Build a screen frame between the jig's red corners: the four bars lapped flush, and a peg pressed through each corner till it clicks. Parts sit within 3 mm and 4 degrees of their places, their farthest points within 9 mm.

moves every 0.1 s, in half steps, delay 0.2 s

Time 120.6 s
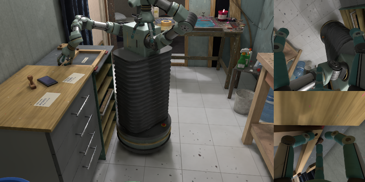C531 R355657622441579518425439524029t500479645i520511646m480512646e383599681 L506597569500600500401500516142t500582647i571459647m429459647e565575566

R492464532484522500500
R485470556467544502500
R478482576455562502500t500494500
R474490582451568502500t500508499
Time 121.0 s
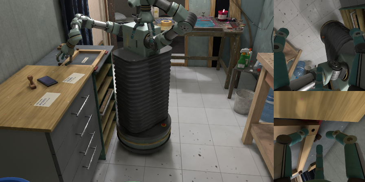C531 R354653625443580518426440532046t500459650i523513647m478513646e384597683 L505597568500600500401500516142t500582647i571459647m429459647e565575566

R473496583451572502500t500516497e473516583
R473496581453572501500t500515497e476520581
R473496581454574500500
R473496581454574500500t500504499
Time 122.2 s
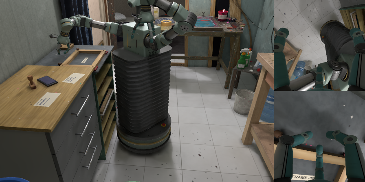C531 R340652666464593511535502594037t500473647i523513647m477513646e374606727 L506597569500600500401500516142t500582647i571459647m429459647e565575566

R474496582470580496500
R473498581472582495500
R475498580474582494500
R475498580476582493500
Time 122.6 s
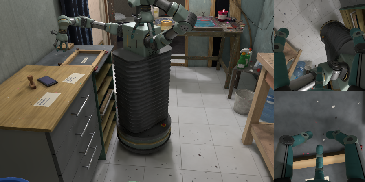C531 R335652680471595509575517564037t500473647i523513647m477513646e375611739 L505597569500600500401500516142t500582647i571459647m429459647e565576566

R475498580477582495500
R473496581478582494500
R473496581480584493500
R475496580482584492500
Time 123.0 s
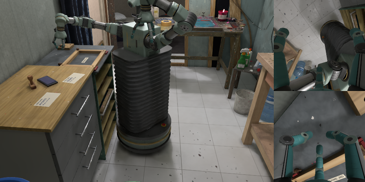C531 R330652694480598506597519517037t500473647i523513647m477513646e377614747 L505597569500600500401500516142t500582647i571459647m429459647e565575566

R475498580484584491500e513496527
R475498580486584492500e513492525
R475498580488584491500
R475496580490584490500
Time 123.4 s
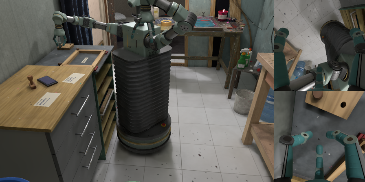C531 R326652708488599504593513465037t500473647i523513647m477513646e379616754 L505597569500600500401500516142t500582647i571459647m429459647e565576566

R477496579490582490500e504490507
R477496574492580489500e502486499
R482498562495566491500e501486497
R487498548496550493500e499490494
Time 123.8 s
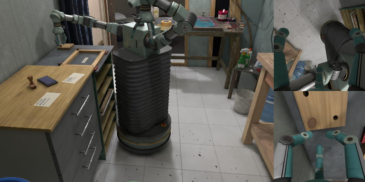C531 R321652722496600501564504423037t500473647i523513647m477513646e380615757 L505597569500600500401500516142t500582647i571459647m429459647e565575566

R494496526498530496500
R498496513
hold
hold
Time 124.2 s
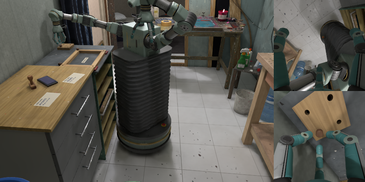C531 R318652729500600499539499408037t500473647i523513647m477513646e381613757 L505597569500600500401500516142t500582647i571459647m429459647e565576566

hold
hold
hold
R504496498
R504494498
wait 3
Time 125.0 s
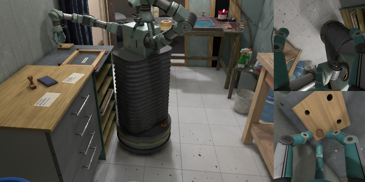C531 R318652729500600499539499408037t500473647i523513647m477513646e381612757 L505597569500600500401500516142t500582647i571459647m429459647e565575566

R504512500
R504528500503500501500
R504538500
R504538500
R504524500
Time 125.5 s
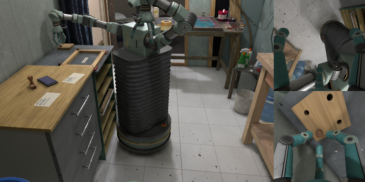C531 R319654729500600500539500408037t500473647i523513647m477513646e381614757 L505597569500600500401500516142t500582647i571459647m429459647e565575566

R503510501
hold
Rt500505500i496498500m503498500
Rt500513500i490494500m510494500
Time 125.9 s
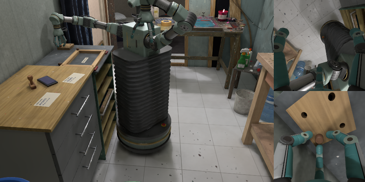C531 R319659729500600501539501408037t500473647i523513647m477513646e381616758 L505597569500600500401500516142t500582647i571459647m429459647e565576566

Rt500513500i490494500m510494500
Rt500506500i490494500m510494500
Ri499500500m502498500
Rt500510495i489494494m510494494
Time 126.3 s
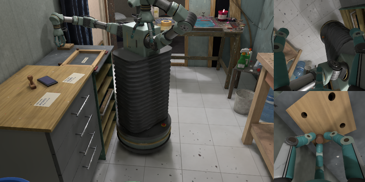C531 R319659729500600501539501408020t500484647i516509647m484509647e381616758 L505597569500600500401500516142t500582647i571459647m429459647e565576566

Rt500518491i480489487m519489487
Rt500521488i476486483m524487483
Rt500521488i475486482m525486483
Rt500521488i474485482m525486482
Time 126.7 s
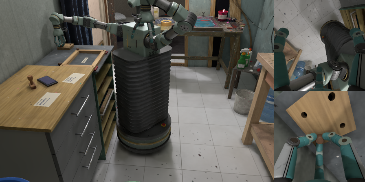C531 R319659729500600501539501408016t500485647i514508647m486508647e381616758 L505597569500600500401500516142t500582647i571459647m429459647e565576566

Rt500521487i474485481m526485481
hold
hold
R504472500
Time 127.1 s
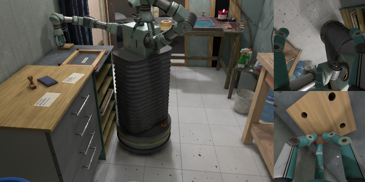C531 R319659729500600501539501408015t500486646i514508646m486508646e381616758 L505597569500600500401500516142t500582647i571459647m429459647e565576566

R505446497
R507418485
R515406465e498436467
R525426429e496442463
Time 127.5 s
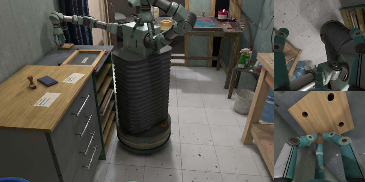C531 R319656729500600501539501408015t500486646i514508646m486508646e381615758 L505597569500600500401500516142t500582647i571459647m429459647e565576566

R536456398
R542484377
R544494369
R544498369
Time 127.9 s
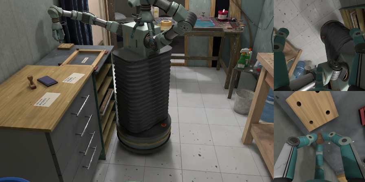C531 R322643719500600501539501408015t500486646i514508646m486508646e380605752 L505597569500600500401500516142t500582647i571459647m429459647e565575566

R544496369
R546496368
R546496368
R544498369
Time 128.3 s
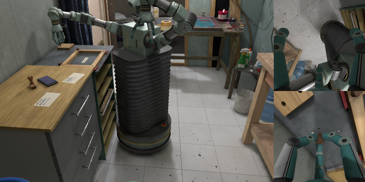C531 R330643696500600501539501408015t500486646i514508646m486508646e377605743 L505597569500600500401500516142t500582647i571459647m429459647e565575566

R544498369
R544496369497498499500
R544498369
R545496370
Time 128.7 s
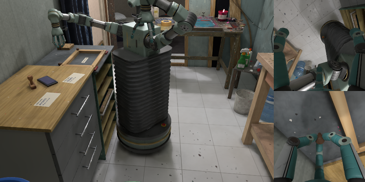C531 R337643672500600501539501408015t500486646i514508646m486508646e374604728 L505597569500600500401500516142t500582647i571459647m429459647e565575566

R545498370
R543496370
R544498371
R539508380
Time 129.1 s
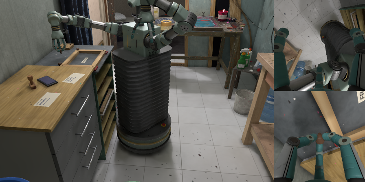C531 R345643649500600500539500408015t500486646i514508646m486508646e374604710 L505597569500600500401500516142t500582647i571459647m429459647e565575566

R536524398t500520488i474484480m527486480
R524540435
R511548471
R503538496
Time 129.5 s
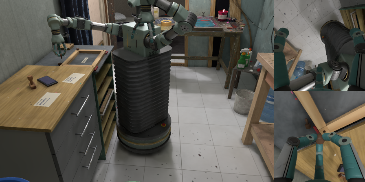C531 R352644627500600501539500408015t500486646i514508646m486508646e379604690 L506597569500600500401500516142t500582647i571459647m429459647e565575566

hold
hold
hold
hold
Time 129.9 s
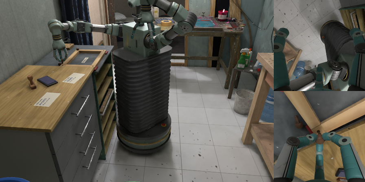C531 R354651623500600500539500408015t500486646i514508646m487508646e378609687 L505597569500600500401500516142t500582647i571459647m429459647e565575566

hold
hold
R498500505
hold
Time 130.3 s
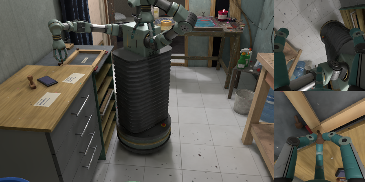C531 R354651623500600500539500408015t500486646i514508646m487508646e378609687 L506597569500600500401500516142t500582647i571459647m429459647e565575566

hold
R500498504
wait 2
R498506505497502499500
R497512506495502498500t500520489i472485480m526485481
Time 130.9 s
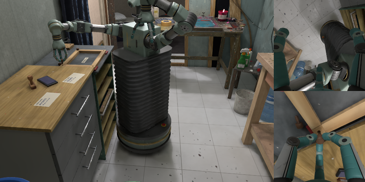C531 R353652623500600500539500408015t500486646i514508646m487508646e378609687 L506597569500600500401500516142t500582647i571459647m429459647e565576566

R497520506
R500518504
R502512504
hold
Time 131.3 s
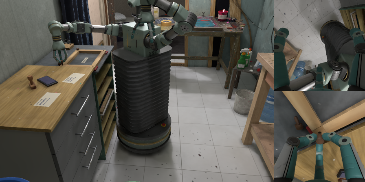C531 R353654624501600498539498408015t500486646i514508646m486508646e377611689 L506597569500600500401500516142t500582647i571459647m429459647e565576566

hold
hold
R500506504
R500514504
R501520502
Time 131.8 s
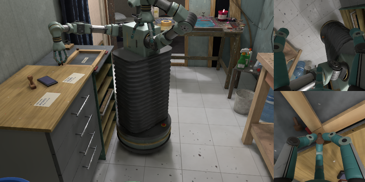C531 R353656624501600498539498408015t500486646i514508646m486508646e377612689 L506597569500600500401500516142t500582647i571459647m429459647e565576566

R501522502
R499526503
R499524503
R500530504
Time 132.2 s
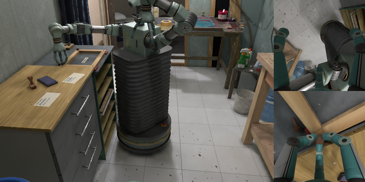C531 R353658624501600498539498408015t500486646i514508646m486508646e376614690 L506597569500600500401500516142t500582647i571459647m429459647e565576566

R499534503
R499532503t500522488i474485482m526485482
R499524503
hold
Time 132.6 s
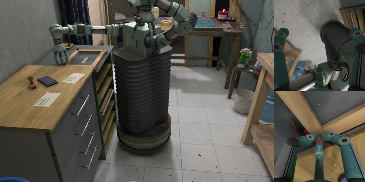C531 R353660624500600497539497408014t500486646i514508646m486508646e376616690 L506597569500600500401500516142t500582647i571459647m429459647e565575566

hold
R499510503
R499500503t500516491i480488487m520488487
R499498503t500506498i492496497m507496497
Rt500499500i500501500m499500500
Rt500498500i501501500m498501500
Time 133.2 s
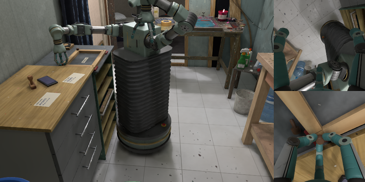C531 R353660624501600498539498408015t500486646i514508646m486508646e376615690 L506597569500600500401500516142t500582647i571459647m429459647e565575566

Rt500497500i502501500m498501500
Rt500496500i503501500m497502500
Rt500490500i507504500m493504500
Rt500488500i508505500m494503500
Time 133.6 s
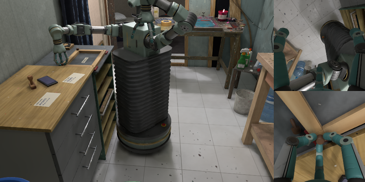C531 R353660624501600498539498408020t500484646i516510646m484510646e376615690 L506597569500600500401500516142t500582647i571459647m429459647e565575566

Rt500489501i508505500m496502500
Rt500492501i506503500
R500494504i502501500
R497476506500498500500t500496501i498499500
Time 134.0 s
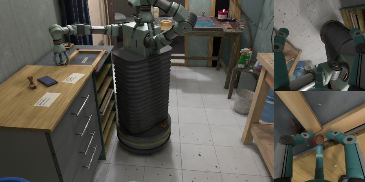C531 R353660624501600498539498408036t500474646i523514646m478513646e376615690 L506597569500600500401500516142t500582647i571459647m429459647e565575566

R488458516500494500500t500499501i497498500
R465454535501484502500t500504500
R444468556504476503500t500504500i498498500m503498500
R444498556503476501500t500505500i497498501
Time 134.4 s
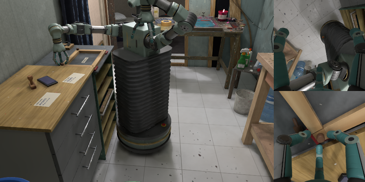C531 R352657624501600498540498408040t500469647i524514646m478513646e377613690 L505597569500600500401500516142t500582647i571459647m429459647e565575566

R460522543503482501500t500505500i497498500m504498500e494520515
R478524523t500505500i496498500e495524503
R492514511t500501500i498499500m501500500e498518501
Rt500505498i492496497m507496497e501504493
